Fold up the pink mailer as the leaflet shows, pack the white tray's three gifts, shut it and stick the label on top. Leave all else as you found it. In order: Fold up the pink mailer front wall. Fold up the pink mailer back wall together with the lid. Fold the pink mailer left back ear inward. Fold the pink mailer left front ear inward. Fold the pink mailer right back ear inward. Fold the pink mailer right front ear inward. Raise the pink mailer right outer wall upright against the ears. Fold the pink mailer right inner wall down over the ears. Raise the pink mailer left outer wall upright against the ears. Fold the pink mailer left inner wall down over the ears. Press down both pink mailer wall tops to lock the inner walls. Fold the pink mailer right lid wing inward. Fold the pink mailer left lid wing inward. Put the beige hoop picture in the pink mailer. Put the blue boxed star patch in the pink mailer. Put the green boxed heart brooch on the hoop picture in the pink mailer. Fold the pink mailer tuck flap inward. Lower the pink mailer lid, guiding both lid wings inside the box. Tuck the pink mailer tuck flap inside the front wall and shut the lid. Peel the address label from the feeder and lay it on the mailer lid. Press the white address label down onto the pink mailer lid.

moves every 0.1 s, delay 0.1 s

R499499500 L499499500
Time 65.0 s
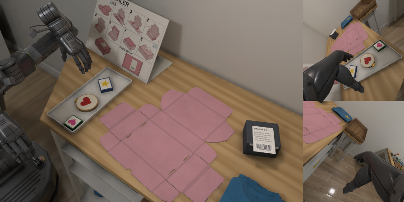C548 R391718401500600500579500439096t515488623i521606624m504606625r487607622l472604602e316686361 L416724504500600500421500561096t515512623i521394624m504394625r487393622l472396602e392731573

R498497500 L498497500
R497492501e501497501 L498492501e501496500
R497486501500500499500e499492502 L497486501500500499500e500490501
R497481501e498486504 L497481501e497484503
R497478501499500499500e497483505 L496479501500500499500e497480503
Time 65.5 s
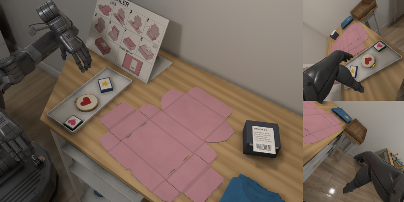C548 R390713402500600500579500439096t515488623i521606624m504606625r487607622l472604602e315683362 L415719505500600500421500561096t515512623i521394624m504394625r487393622l472396602e392727573

R498474501e498481506 L498475500e499477501
R498476500e497481506 L499475500e498477502
R499478500e496481505 L499477499e496477503
R499481499e496481505 L498481499500500500500e494479505
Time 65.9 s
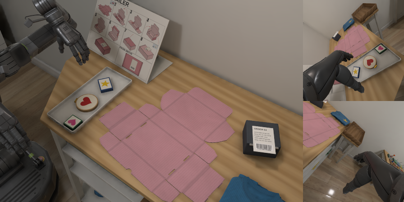C548 R390705402501600499579499439096t515488623i521606624m504606625r487607622l472604602e313675364 L415711505501600500421501561096t515512623i521394624m504394625r487393622l472396602e391718574

R499481500e496481505 L498481499e494479505
R498482500e496482504 L498482500e494480505
R498482500e496482505 L499481500e494479505
R499481499e496481505 L499480500e494478504
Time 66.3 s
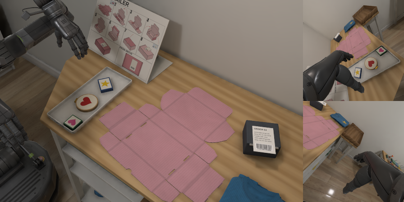C548 R389696402501600499579499439096t515488623i521606624m504606625r487607622l472604602e311667366 L415703505501600500421501561096t515512623i521394624m504394625r487393622l472396602e389709576

R499480499e496481505 L499480500e495478504
R499481500e497481505 L498481499e495479504
R498481500e497481505 L499480499e495479504
R499481500e497481505 L499480500e495478504
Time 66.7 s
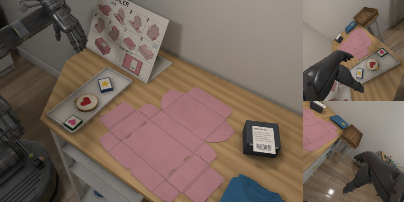C548 R390689402501600499579499439096t515488623i521606624m504606625r487607622l472604602e310660368 L415695505501600500421501561096t515512623i521394624m504394625r487393622l472396602e387699577

R499480499e497480505 L499479500e495478504
R499480499e497480505 L499479499e495477504
R499479499e496480505 L499479499e495476504
R499480499e497480505 L499480499e495477504
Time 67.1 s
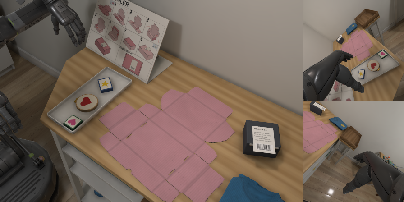C548 R390681402501600499579499439096t515488623i521606624m504606625r487607622l472604602e308652370 L415687505501600500421501561096t515512623i521394624m504394625r487393622l472396602e386690578

R499480499e497480505 L499480500e495477504
R499479500e498479505 L499478499e496476503
R499479500e498479505 L499478499e496476503
R499479499e498479505 L499478499500500500500e496475503
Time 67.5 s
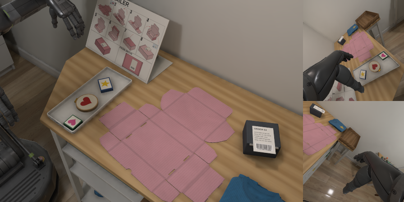C548 R390672402501600499579499439096t515488623i521606624m504606625r487607622l472604602e307643372 L415679505501600500421501561096t515512623i521394624m504394625r487393622l472396602e384680579

R499478499e498479504 L499478499e496475503
R500477499501500500500e498478505 L499476499e496473503
R500477499e499477505 L499476499e496473503
R500478498e499477504 L500476499500500500500e496473503
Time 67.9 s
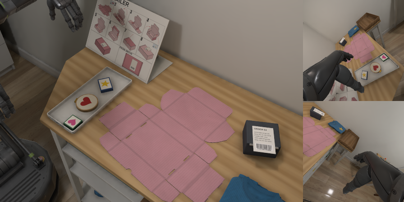C548 R390665402501600500579499439096t515488623i521606624m504606625r487607622l472604602e306634373 L415671505500600500421500561096t515512623i521394624m504394625r487393622l472396602e383669580

R499477499e499478504 L500476499e496472503
R499478499e499478503 L500477499e496472503
R499481499e500479502 L499480499e496475504
R499486499e500484502 L499486499e497482503
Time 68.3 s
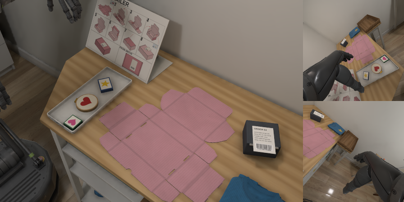C548 R390656401501600500579499439096t515488623i521606624m504606625r487607622l472604602e305625374 L416662505500600500421500561096t515512623i521394624m504394625r487393622l472396602e381658581

R499492499e501491501 L499491499e498489501
R500497498500500501500
hold
L499499499
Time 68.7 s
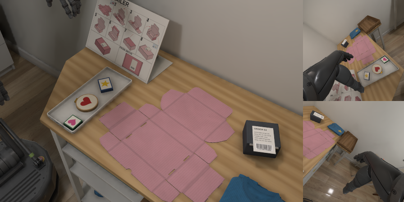C548 R391654401500600500579500439096t515488623i521606624m504606625r487607622l472604602e305623374 L416659505500600500421500561096t515512623i521394624m504394625r487393622l472396602e380655582

R498497500
hold
hold
B501499501
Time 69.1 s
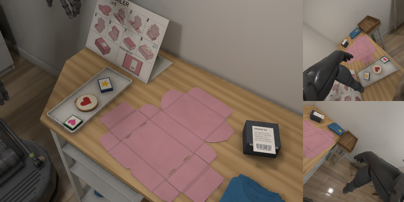C548 R390653401500600500579500439096t515488623i521606624m504606625r487607622l472604602e305623374 L416659504500600500421500561096t515512623i521394624m504394625r487393622l472396602e380655582

B503496506
R499499499 B506492513
L499498498501500500500 B510487521
B513483528
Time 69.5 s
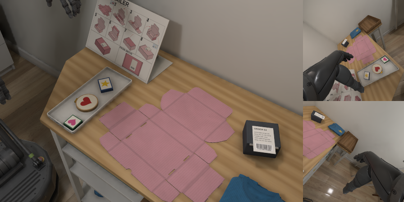C548 R393653402500600500581500441096t515488623i521606624m504606625r487607622l472604602e308623371 L415659506500600500419500559096t515512623i521394624m504394625r487393622l472396602e377654581

B517478536
B521474543
B524470548
B527466555
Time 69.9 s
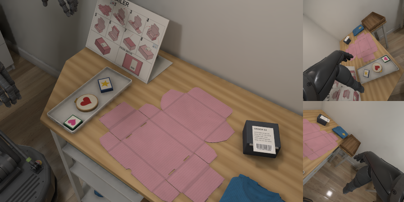C548 R401653400500600500587500451096t515488623i521606624m504606625r487607622l472604602e321623361 L411659506500600500413500549096t515512623i521394624m504394625r487393622l472396602e365654577

B530463561
B534459567
B536457571
B538455576
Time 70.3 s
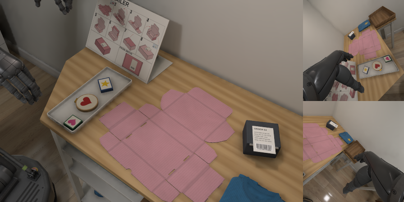C548 R413653401500600500594500466096t515488623i521606624m504606625r487607622l472604602e344623348 L405659507500600500406500534096t515512623i521394624m504394625r487393622l472396602e347654568

B540453580
B541451581
B543449585
B544449586
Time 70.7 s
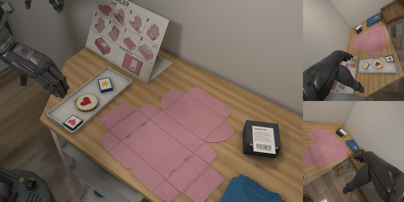C548 R429653406500600500599500488096t515488623i521606624m504606625r487607622l472604602e375623338 L398659507500600500401500512096t515512623i521394624m504394625r487393622l472396602e326654553

B546448589
B545448588
B545447589
B545448588
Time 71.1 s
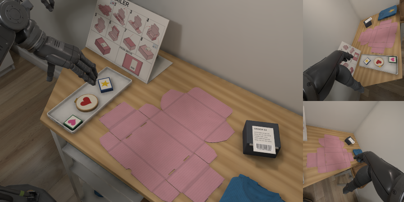C548 R446653415500600500599500514096t515488623i521606624m504606625r487607622l472604602e410623335 L390659505500600500401500486096t515512623i521394624m504394625r487393622l472396602e309655531

B544449587
B544449586
B542451583
B540453578
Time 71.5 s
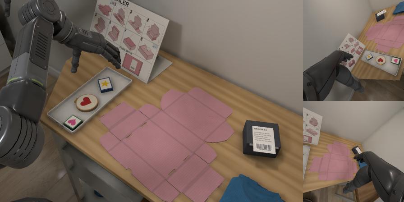C548 R459653427500600500593500538096t515488623i521606624m504606625r487607622l472604602e444623342 L383659501500600500407500462096t515512623i521394624m504394625r487393622l472396602e298655506

B537455574
B535457571
B532461565
B530464560
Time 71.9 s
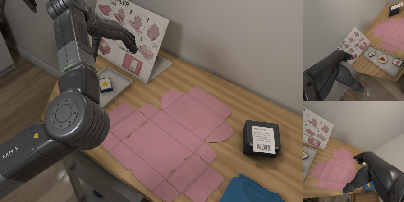C548 R469653440500600500583500556096t515488623i521606624m504606625r487607622l472604602e470623353 L378659496500600500417500444096t515512623i521394624m504394625r487393622l472396602e293655485

B527467555
B524471548
B520475541
B516479533
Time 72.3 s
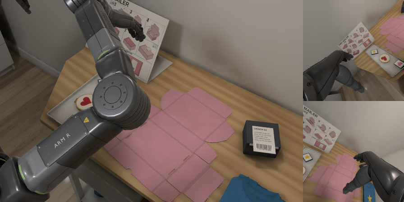C548 R474653452500600500572500569096t515488623i521606624m504606625r487607622l472604602e487623364 L375659492499600500428500431096t515512623i521394624m504394625r487393622l472396602e293655469

B512483527
L498499498 B509488520
B506493512
hold
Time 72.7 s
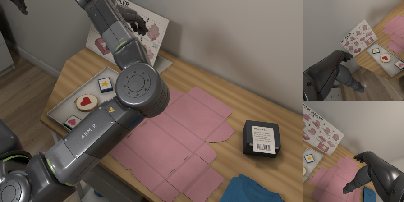C548 R475653456500600500568500573096t515488623i521606624m504606625r487607622l472604602e493623369 L374659490499600500432500427096t515512623i521394624m504394625r487393622l472396602e294655462

hold
hold
hold
hold
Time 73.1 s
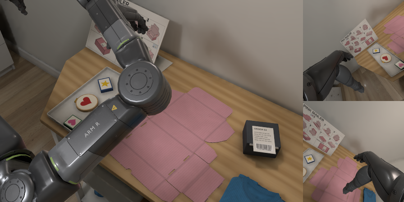C548 R474653457500600500568500573096t515488623i521606624m504606625r487607622l472604602e494623369 L374659491500600500432500427096t515512623i521394624m504394625r487393622l472396602e294655462

L502499498500500500500
hold
hold
hold
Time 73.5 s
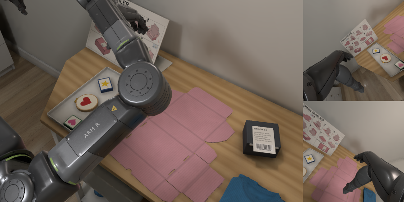C548 R475653456500600500568500573096t515488623i521606624m504606625r487607622l472604602e494623369 L374659490500600500432500427096t515512623i521394624m504394625r487393622l472396602e294655462

hold
L501499499
L501501501499499499500
L500503503
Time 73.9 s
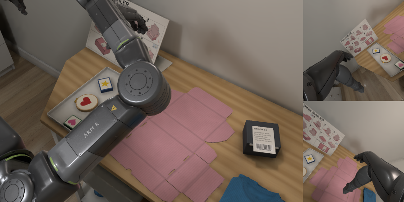C548 R474653456500600500568500573096t515488623i521606624m504606625r487607622l472604602e494623369 L374659491500600500432500426096t515512623i521394624m504394625r487393622l472396602e294655462

L499506506498498498500
L499509508497497498500
L499512511496496497500
L499514512496496496500
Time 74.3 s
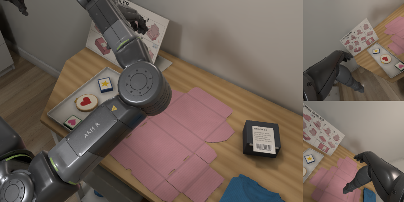C548 R475653456500600500568500573096t515488623i521606624m504606625r487607622l472604602e494623369 L374663494503600495435499424096t515512623i521394624m504394625r487393622l472396602e293658462

Re499500502 L500517513495495496500e500520500
L502522514494495496500e503523502
L504524516494495495500
L506529516493496495500e504526501
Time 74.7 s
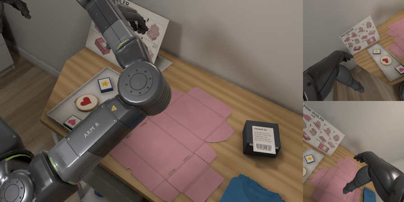C548 R475653456500600500568500573096t515488623i521606624m504606625r487607622l472604602e494624369 L374672500510599488440496420096t515512623i521394624m504394625r487393622l472396602e294666462

L509531515493496495500e507527502
L514535513493496495500e510529503
L518538512493497496500e514529505
L523539510493499496500e517529506
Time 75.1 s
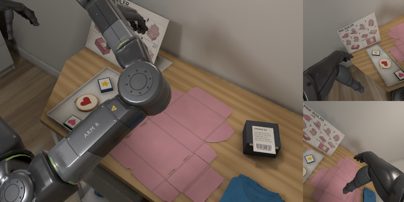C548 R474653456500600500568500573096t515488623i521606624m504606625r487607622l472604602e494623369 L378684505517596479444492418096t515512623i521394624m504394625r487393622l472396602e297677464

L529541507493500497500e520529507
L534542503494501497500e523527507
L539541499494502498500e525525508
L543541495495503499500e529523509
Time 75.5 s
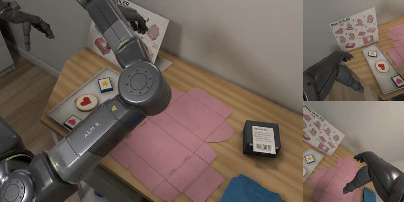C548 R475653456500600500568500573096t515488623i521606624m504606625r487607622l472604602e494623369 L390701508521593470443487419096t515512623i521394624m504394625r487393622l472396602e307688467

L548540491496505500500e532521510
L551537487498506500500e533517510
L553535483499507501500e535514510
L553531480501508502500e537510510
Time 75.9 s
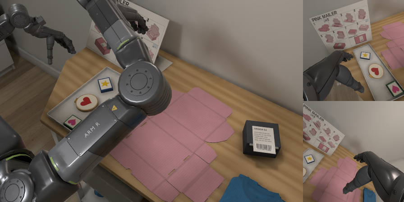C548 R475653456500600500568500573096t515488623i521606624m504606625r487607622l472604602e494623369 L410717504518591463437482425096t515512623i521394624m504394625r487393622l472396602e321695472

L554528477502509502500e539507510
L552525475504510503500e539503510
L549523474505511503500e538500509
L546520474507511503500e538497508
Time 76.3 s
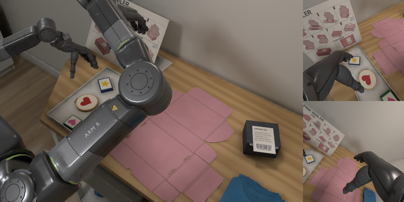C548 R475653456500600500568500573096t515488623i521606624m504606625r487607622l472604602e494623369 L431729496509593464428481433096t515512623i521394624m504394625r487393622l472396602e337697476

L542518475508511504500e537494507
L538515476509511504500e536492506
R500499498 L535513477510511503500e534490505
L530511480510510503500e531489504
